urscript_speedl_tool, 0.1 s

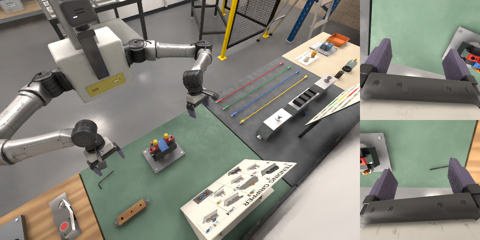R -288 659 263, 23 94 -23, -72 1 -69, 94. L 95 660 545, 23 95 -23, -70 0 -71, 94. Base. Camera 868, 0 81 59, 100 0 0

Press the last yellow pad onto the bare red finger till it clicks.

speedl(in_tool([0.001, 0.004, 0.002, 0.00, 0.00, 0.00]), a=5) # right
rq_move(1) # right
speedl(in_tool([0.000, 0.000, 0.000, 0.00, 0.00, 0.00]), a=5) # left
rq_move(0) # left
set_base([0.000, 0.000, 0.00])
